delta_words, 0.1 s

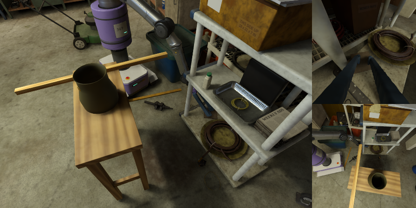R 459 1267 989, 57 75 -32, -50 0 -87, 42. Camera 1351, -3 76 65, 100 4 0

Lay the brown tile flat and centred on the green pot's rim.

R left 10 down 7 away 1 cw 4 tipleft 1
